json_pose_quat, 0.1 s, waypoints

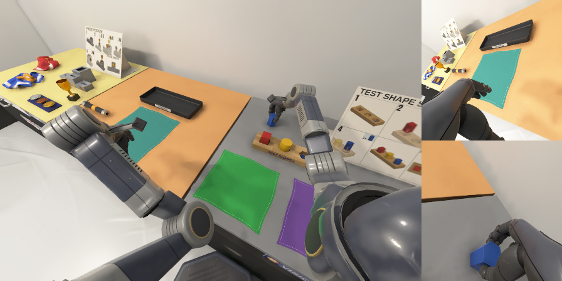R 641 -525 52, 0 0 -100, 97 -24 0, 36, tips 15 19 124, 24 70 125, 7 70 125, -10 40 62, -21 40 56. L 499 138 176, 0 0 -100, -100 0 0, 96, tips 15 12 123, 21 -106 124, 4 -106 125, -13 -107 122, -28 -104 102. Base. Camera 110 -25 588, 64 -19 -74, -29 -96 0
{"right": {"position": [0.641, -0.525, 0.052], "rotation": [0.000, -0.789, -0.615, 0.001], "gripper": 0.036, "thumb": [0.015, 0.019, 0.124], "index": [0.024, 0.070, 0.125], "middle": [0.007, 0.070, 0.125], "ring": [-0.010, 0.040, 0.062], "little": [-0.021, 0.040, 0.056]}, "left": {"position": [0.499, 0.138, 0.176], "rotation": [0.000, 0.707, -0.707, -0.002], "gripper": 0.096, "thumb": [0.015, 0.012, 0.123], "index": [0.021, -0.106, 0.124], "middle": [0.004, -0.106, 0.125], "ring": [-0.013, -0.107, 0.122], "little": [-0.028, -0.104, 0.102]}, "base": [0.000, 0.000, 0.000]}

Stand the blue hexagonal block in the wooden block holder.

{"right": {"position": [0.641, -0.526, 0.110], "rotation": [0.000, -0.788, -0.615, 0.001], "gripper": 0.022, "thumb": [0.018, 0.052, 0.114], "index": [0.022, 0.052, 0.120], "middle": [0.006, 0.053, 0.119], "ring": [-0.010, 0.040, 0.058], "little": [-0.021, 0.040, 0.053]}, "left": {"rotation": [0.000, 0.707, -0.707, -0.001]}}
